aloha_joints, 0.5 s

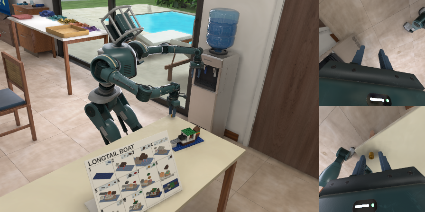R joints 75 7 -94 82 75 -83 25, 441 34 25, 0 0 -100, 78 -63 0, 38. L joints 72 74 -66 79 84 -96 -55, 450 520 156, -1 0 -100, -86 -51 0, 41. Torso joints 326. Base. Camera 989 -1588 967, -33 82 -46, 92 40 6
[1.260, 1.287, -1.155, 1.383, 1.462, -1.676, -0.965, 0.38, 1.303, 0.128, -1.635, 1.426, 1.317, -1.441, 0.433, 0.34, 0.326, 0.000, 0.000, 0.000]

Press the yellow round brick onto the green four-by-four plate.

[1.260, 1.287, -1.156, 1.383, 1.462, -1.675, -0.966, 0.38, 1.291, 0.123, -1.641, 1.414, 1.307, -1.429, 0.430, 0.00, 0.326, 0.000, 0.000, 0.000]
